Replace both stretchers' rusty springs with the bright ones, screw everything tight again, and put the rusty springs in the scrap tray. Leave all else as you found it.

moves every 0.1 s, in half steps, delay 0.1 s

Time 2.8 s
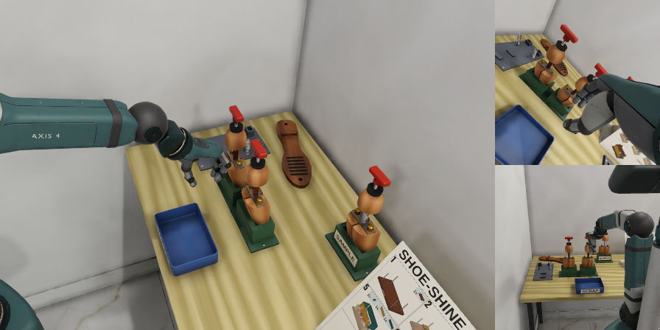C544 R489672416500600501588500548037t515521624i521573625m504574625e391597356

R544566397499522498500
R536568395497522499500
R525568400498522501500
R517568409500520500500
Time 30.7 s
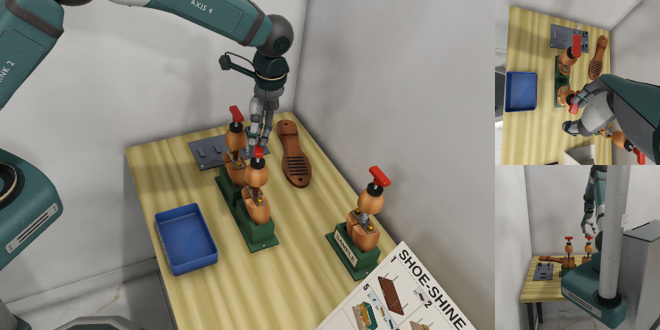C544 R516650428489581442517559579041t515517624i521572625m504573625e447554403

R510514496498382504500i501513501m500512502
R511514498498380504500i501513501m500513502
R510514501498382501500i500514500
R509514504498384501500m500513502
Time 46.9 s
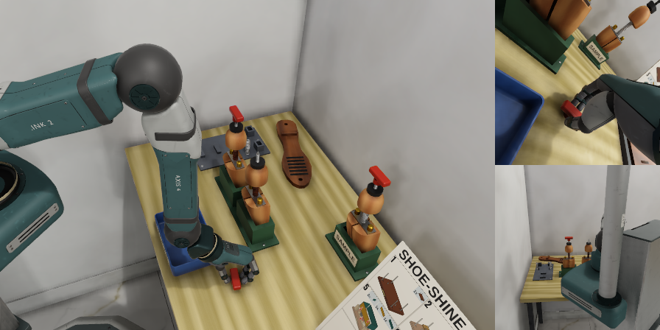C544 R508726390502599490598500520029t515523625i521567626m504568626e473586386

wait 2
Rt501500500
hold
R500496500
R500478500
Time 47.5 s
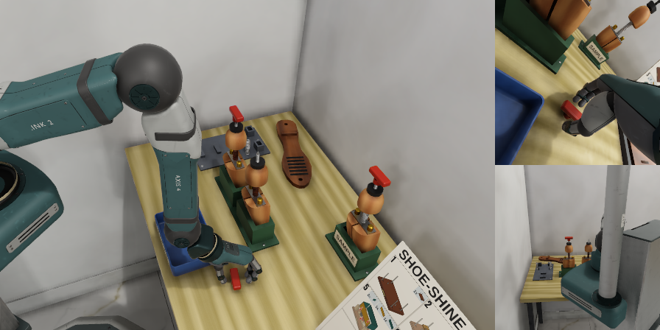C544 R508726390502599490598500520044t515517624i521576626m504576626e473586386

R501456502503504501500
R503432512519524507500
R506414525536548516500
R508404535549570521500
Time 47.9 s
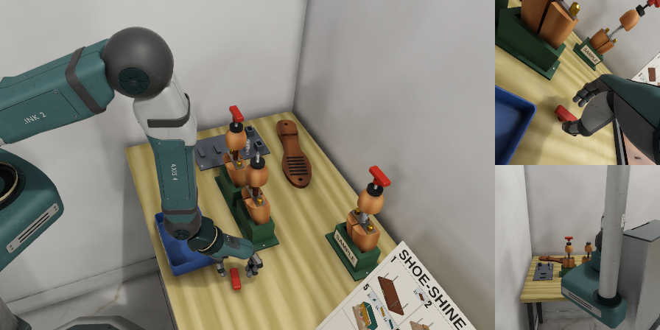C544 R508718391500600495599501513044t515517624i521576626m504576626e469577386

R508404540555584524500
R510406543555590527500
R511408545550592528500
R511406545547596530500
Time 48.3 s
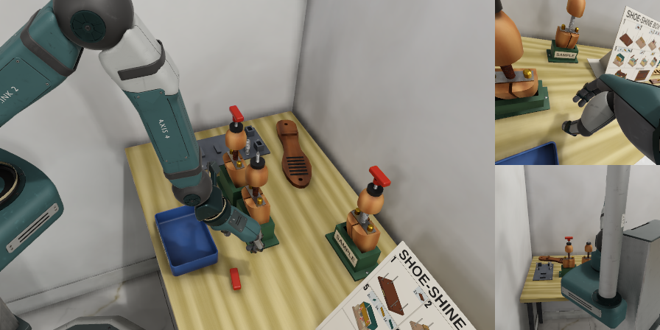C544 R509697401492593536589523461044t515517624i521576626m504576626e457560387

R510408546542598530500
R512408549538600531500
R514408553532602532500
R518414559526602534500
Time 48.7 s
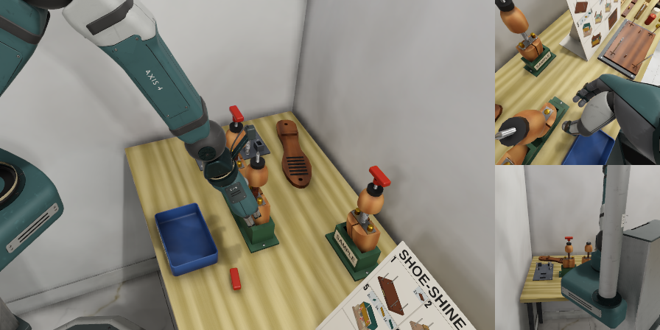C544 R512676412511576563536556426044t515517624i521576626m504576626e444548390

R521422567518600533500
R522434569510592531500
R520446566503580527500
R516472556498564520500
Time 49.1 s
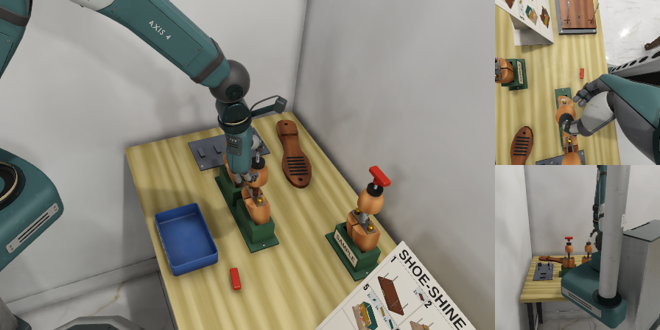C544 R517659425539574555467567433044t515517624i521576626m504576626e438545395

R513498544497548514500
R510520524498528508500
R504530507
R500522500
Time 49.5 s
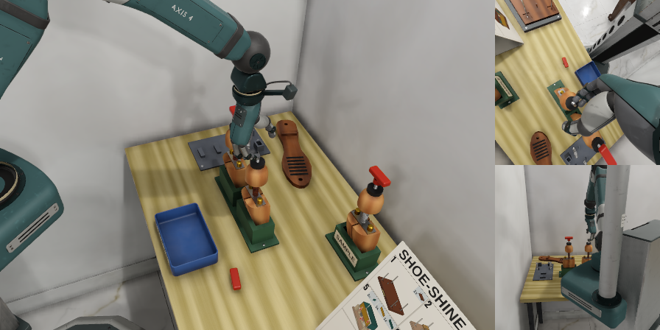C544 R520657433547580538438560450044t515517624i521576626m504576626e443550401

R499508498500500500500
hold
R500500500
hold
R500508500
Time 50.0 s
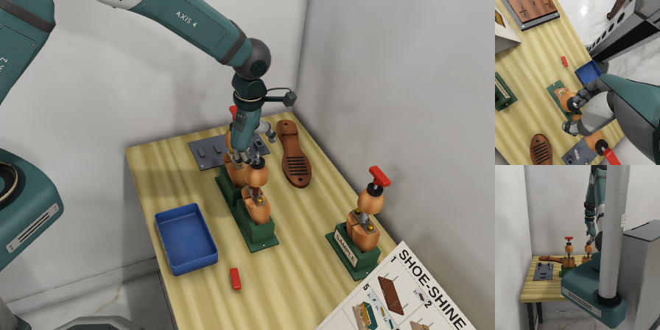C544 R520660433547580537437560451044t515517624i521576626m504576626e444551402

R500518500
R500522500500498500500
R500522500500490500500m500501500
R501520502500468500500m500504501
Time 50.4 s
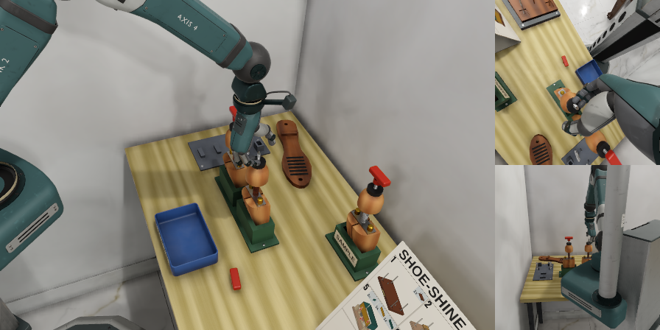C544 R520662433547580537438560450041t515517624i521573625m504573625e445552402

R502516503500442500500i500507501m500507502
R505514504500416500500i500509501m500509502
R505514504500394500500i500511502m500511503
R503514505500384500500i500512502m500512503
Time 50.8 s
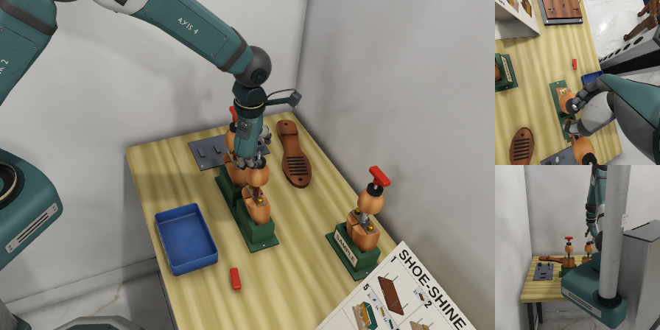C544 R519663434529580553461560430038t515517624i521570624m504570623e446552401

R501514506500382500500i500513502m500513503
R499516506500380500500i500513502m500514503
R499516506500380500500i500514501m500515503
R497516507500380500500i500515501m500515503
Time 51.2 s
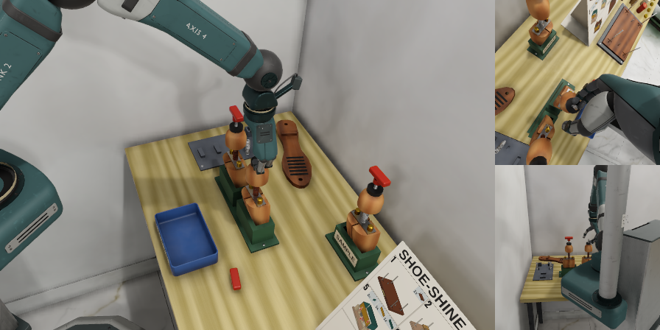C544 R518663434479580556528560425039t515517624i521571625m504571624e449554400

R496516505500380500500i500515501m500516503
R496518505500380500500i500515501m500516503
R495518503498380501500i500515501
R492518503498380501500m500516503
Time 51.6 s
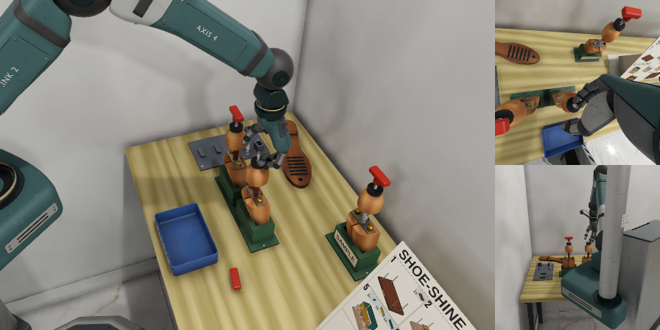C544 R516662433444581520576559474042t515517624i521574625m504574624e452557401

R492520503498380504500i500515501
R493520500498380504500m501516502
R494520499498378504500i501515501
R493520497498378504500
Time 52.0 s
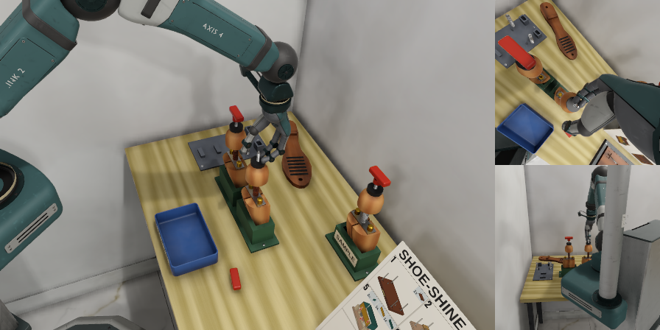C544 R516662432450581470570558541043t515517624i521575625m504575625e453559404

R495522496496380505500
R497522495496380505500i500515501m500515502
R499522494498380504500i500516501
R499522494498380504500
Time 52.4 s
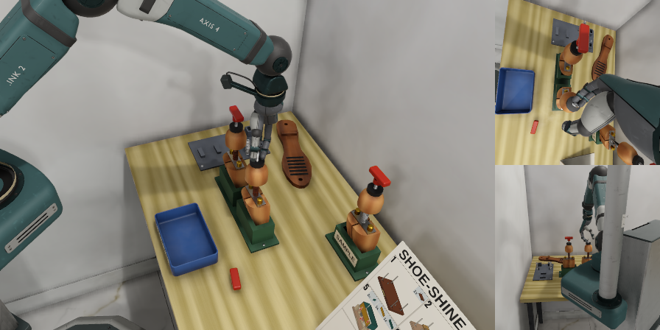C544 R517662430493581441513559580044t515517624i521575625m505576625e451559406

R500522493498380504500
R503522493498380504500
R503522493498380504500
R504522495497380502500i500517500m499515503
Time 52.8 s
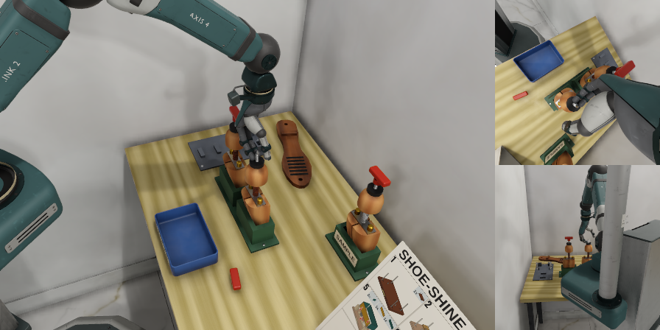C544 R519662430541580456448561560044t515517624i521575626m504576625e448556406

R504522495498382501500
R505522497498394501500
R505522497498414501500i501516500
R507512500500446500500m500514502
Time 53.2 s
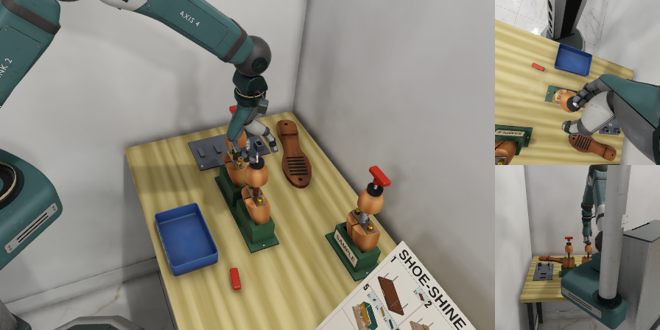C544 R520662432561580500420561501044t515517624i521576626m504577626e445553405

R510500501500478500500
R507494500500508500500
R500492500500536500500i501509500m500507501
R494492499501568497500i501504500m500503500
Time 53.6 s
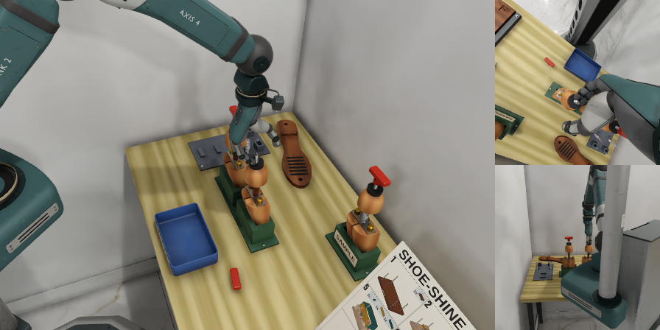C544 R521660432559580512421560484053t515517624i521585626m504585627e445552404

R493494500501594497500i500499500m500498500
R496496500500610500500i500490500m500490498
R498500501500616500500i499488499m500489498
R498502501500618500500i499490499
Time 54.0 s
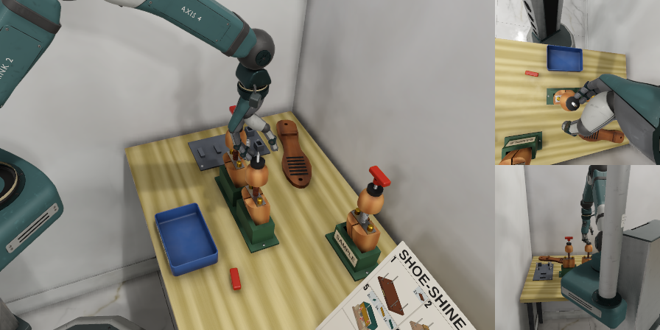C544 R520659431555580474428560534054t515517624i522587626m504585627e445553405

R498502501500618500500m500496499
R498502501500618500500i500498500
R499502503500618500500
R499500503500618500500
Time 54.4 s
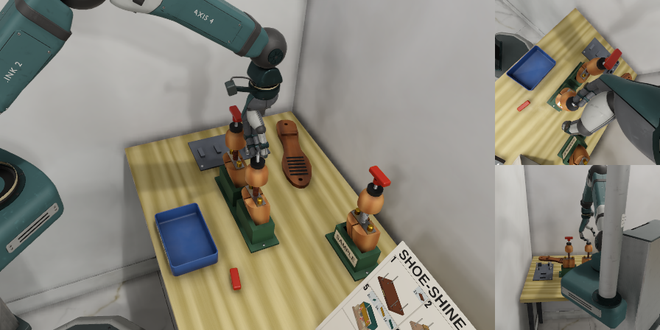C544 R518659430515580442480560577045t516517624i521577625m504577625e449557406

R501500502500618500500
R501502502500618500500
R501502502502618499500
R501500502501618497500
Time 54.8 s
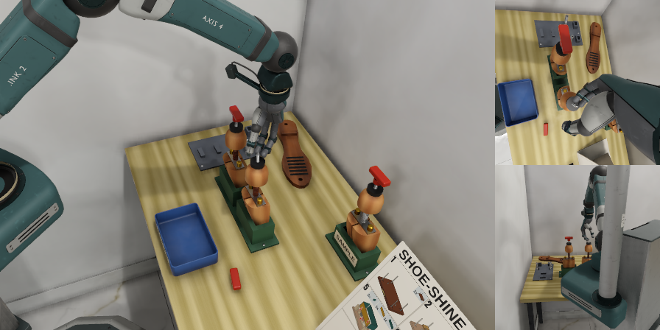C544 R516659431464580451547561565044t516517624i521576625m504576625e452559405

R501500502500620500500
R503502501500618500500
R503502501500618500500
R502500499500618500500
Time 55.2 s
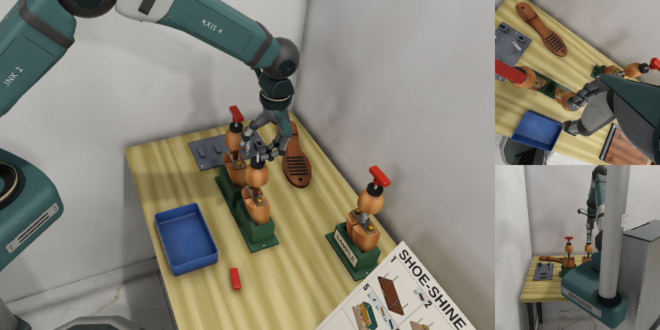C544 R516659433440580496580560505044t516517624i521576625m504576625e451557402

R502500499500618500500
R502502499500618500500
R502502499500618500500
R501502497500618500500
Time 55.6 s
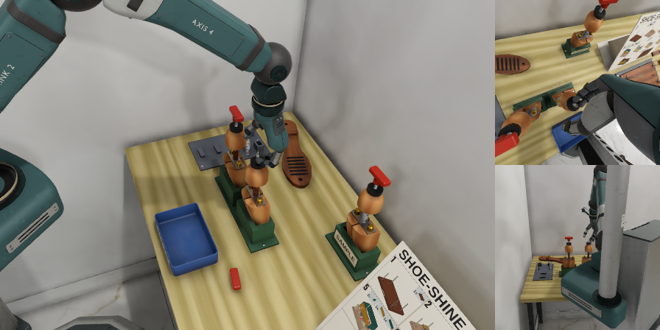C544 R517659434459580544555560442044t516517624i521576625m504576625e449554400

R499500498500618500500
R499500498500618500500
R501500497500618500500
R501502497500614500500
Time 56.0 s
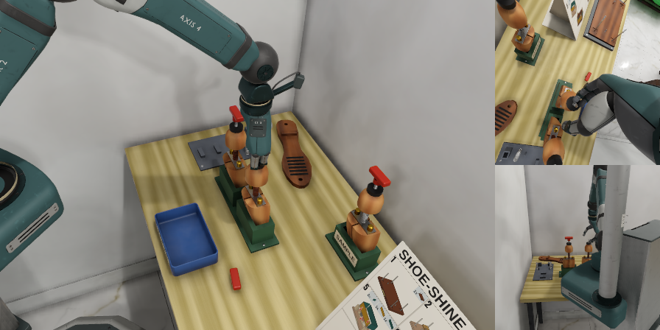C544 R519659434507580560491560421044t516517624i521576625m504576625e445551400

R500502500500604500500
R500502500500580500500
R499500498500554500500
R499500498500528500500
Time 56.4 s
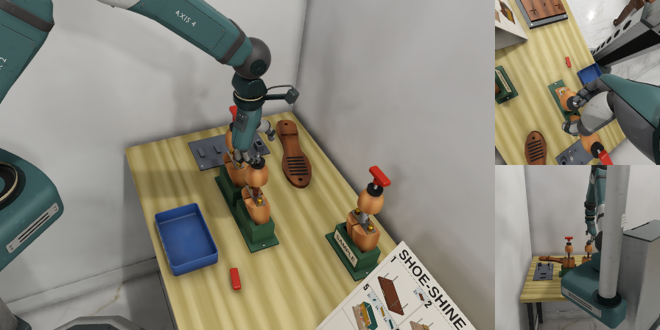C544 R520660433546580539440561448044t516517624i521576625m504576625e444551402

hold
hold
R500510500
R500518500
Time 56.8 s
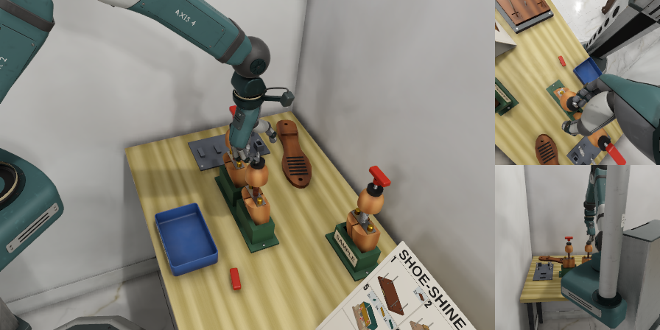C544 R520660433551580533434561456044t516517624i521576625m504576625e444551402

R500522500
R500520500500494500500
R500518500498474501500m500503501
R504516502498450501500i500506501m500506502
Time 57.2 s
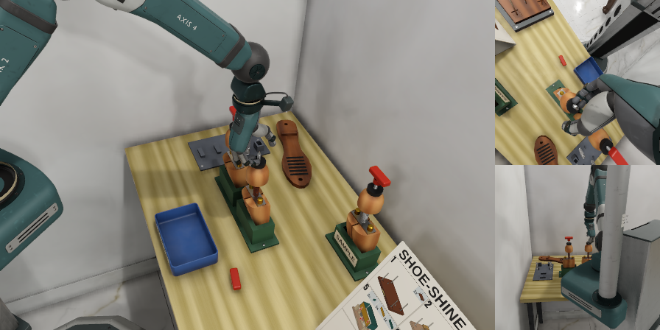C544 R520663433550579534434561455039t516517624i521571624m504571624e445552403

R505514504500422500500i500508502m500508503
R505514504500400500500i500510502m500510503
R503514505500388500500i500511502m500511503
R501514506500384500500i500512502m500512503
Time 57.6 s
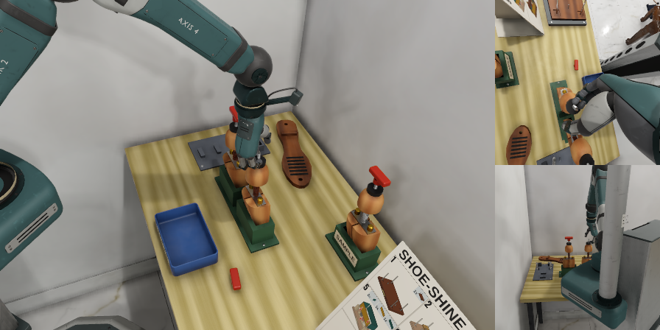C544 R519663434526580554466560428038t516517624i521570624m504570624e446552401

R500514504500384500500i500513502m500513503
R499516506500384500500i500514502m500514503
R497516507500382500500i500514501m501515503
R496518505500382500500i500515501
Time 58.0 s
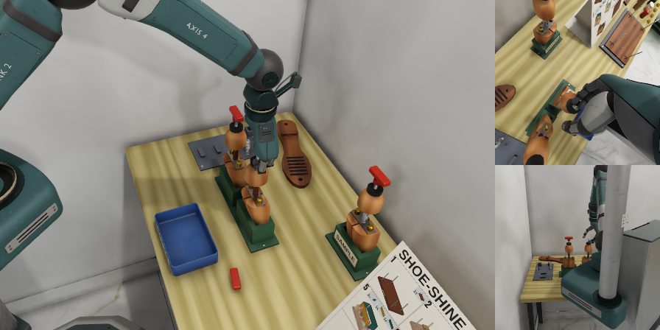C544 R518662434476580555532560427040t516517624i521572625m504572624e449554400

R496518505500382500500i500515501m501515503
R493518504498382501500i500516501m500516503
R493518504499384503500
R492520503498382504500i500516501m500516503
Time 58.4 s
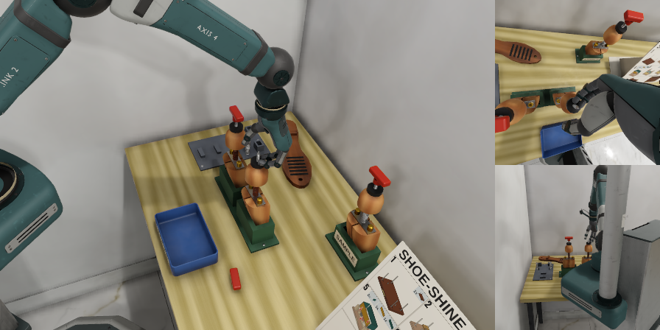C544 R516662433444581519577559476041t516517624i521573625m504574625e452557401

R493520500498382504500
R492520498498382504500i500516500m500516502
R493522497498382504500
R495522496498382504500i500516500
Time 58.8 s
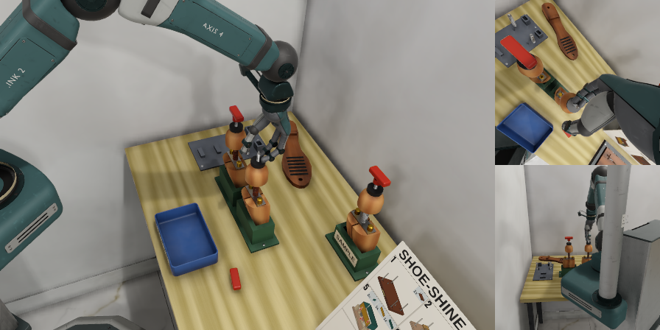C544 R516662432450581469569559542043t516517624i521575625m504575625e453559404

R495522496498384504500
R496522493496382505500i500516501
R497522492496382505500m500515502
R499522491496382505500
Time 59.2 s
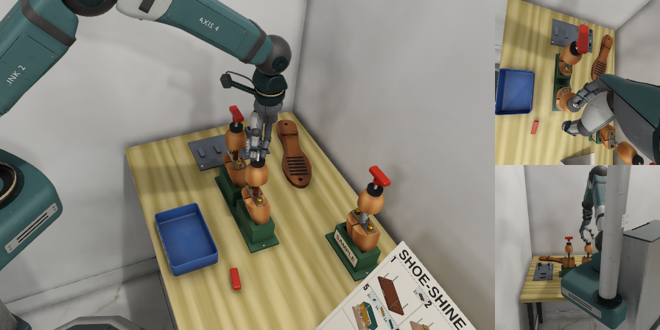C544 R517662431492581441514559579044t516517624i521576625m504576625e451559406

R502522492498382504500
R503522493498384504500
R504522495498382504500
R504524495498382501500
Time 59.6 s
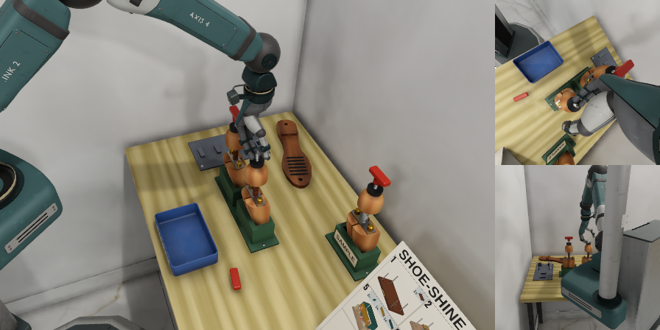C544 R519661430539580454449560562044t516517624i521576625m504577625e448556406

R504524495498386501500i499516501m500514503
R507522496498392501500
R508520497498414501500
R507516500500438500500i500516500
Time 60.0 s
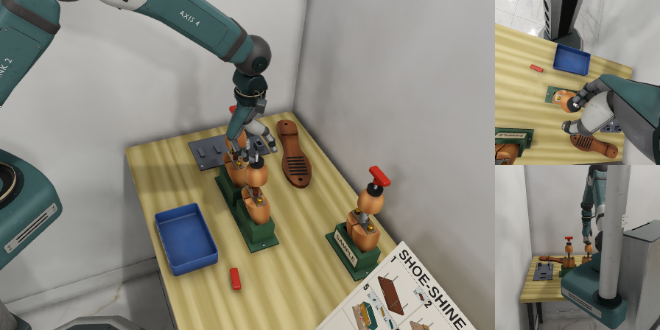C544 R520661431560580498420560503044t516517624i521576626m504577626e445553405

R508506502500468500500
R510494501500494500500m501512501
R504492500502528499500
R494492499501558497500i500506499m501504500
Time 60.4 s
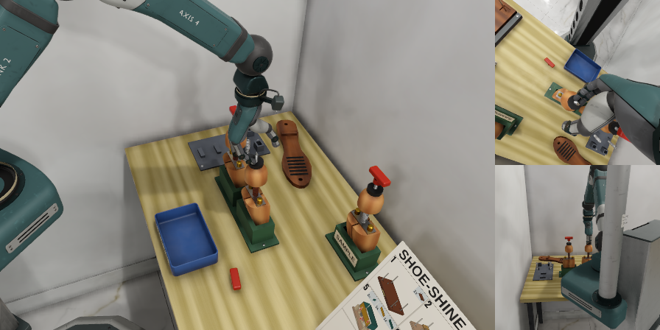C544 R521660432558580513422559482052t516517624i521584626m504584627e445552404

R490494499501584497500i500501500m500499500
R496496500500604500500i500495500m499492499
R498500501500612500500i500489500m499490498
R498502501500616500500i500489499m500491498
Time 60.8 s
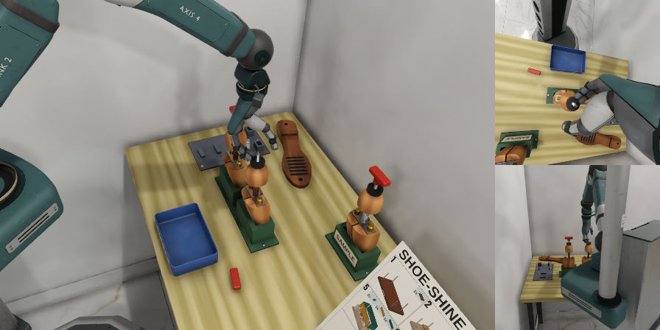C544 R520658431557580479425560527055t516517624i521588626m505585627e445553405

R498500501500616500500m500495499
R498502501500616500500i500496500
R499502503500616500500
R499502503500616500500
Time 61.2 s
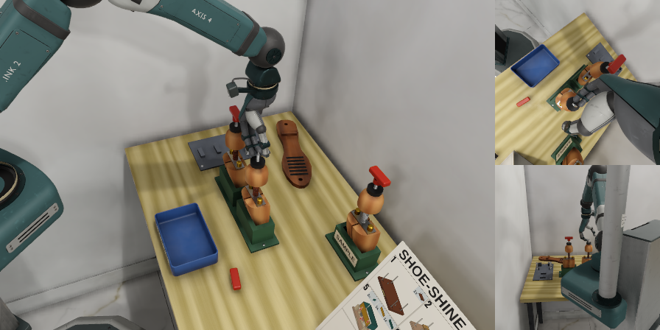C544 R518659430521580444472560575045t516517624i521577625m504577625e449556406

R501500502500616500500
R501502502500616500500
R501502502500614500500
R501502502499616498500
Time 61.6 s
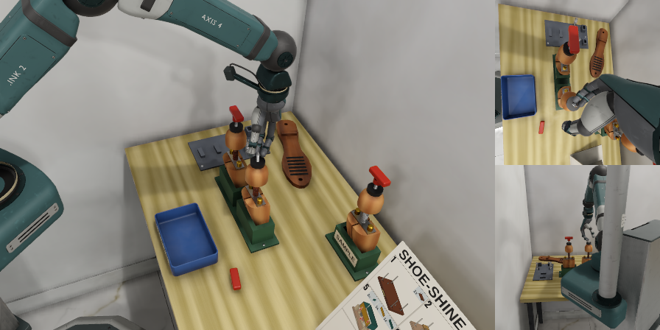C544 R516659430471580447538561570044t516517624i521576626m504577625e452559405

R501500502501616497500
R501500502499616498500
R503502501500614500500
R503502501500616500500
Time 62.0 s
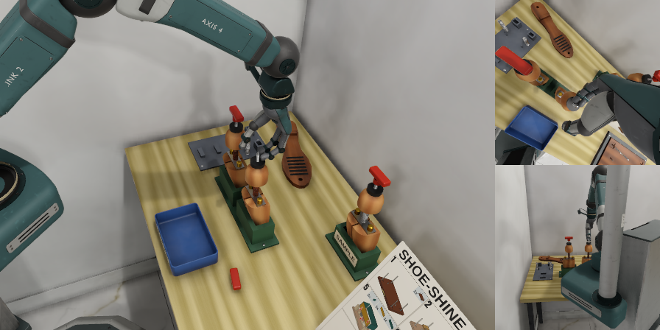C544 R515659432441580487578560517044t516517624i521576626m504577625e451558402

R502502499500616500500
R502500499500616500500
R502502499500616500500
R502500499500616500500
